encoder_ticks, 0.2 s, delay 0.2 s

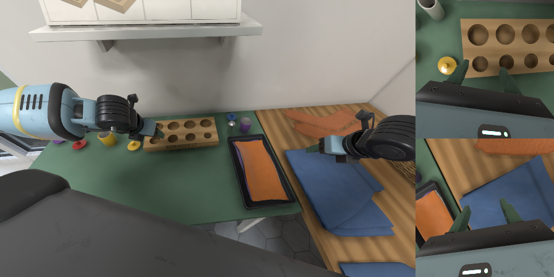R joints 126 60 -110 115 67 -60 56, 551 -290 99, 46 5 -89, 11 -99 0, 66. L joints 126 70 -113 129 -123 68 -107, 481 324 87, 46 5 -89, 11 -99 0, 69. Torso joints 414. Base. Head 15 50. Camera 185 19 496, 62 17 -77, 26 -97 0
3484,2726,793,3351,2806,1362,2690,66,3484,2840,766,3510,654,2817,831,69,414,0,0,2048,2217,2617

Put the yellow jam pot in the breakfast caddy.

3486,2729,793,3354,2805,1360,2690,66,3485,2841,767,3512,654,2818,832,69,414,30,59,2159,2219,2617
